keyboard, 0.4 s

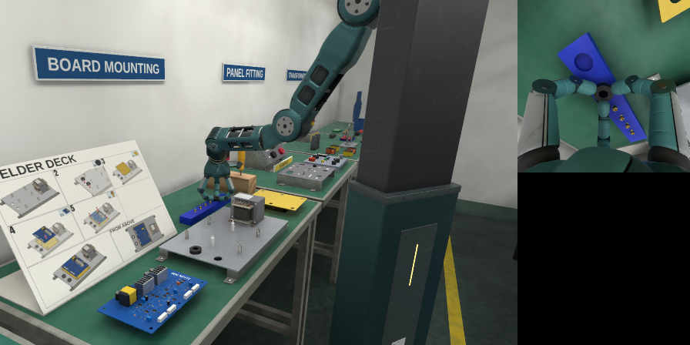R -126 446 1198, 0 100 0, 10 0 -100, 25, tips 0 -21 136, 18 11 136, -18 10 136. Base. Camera 1270, 2 27 96, 100 -6 0

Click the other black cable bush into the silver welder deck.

> r7 x16 thumb 0 6 -3 index -8 -5 -5 middle 8 -5 -6
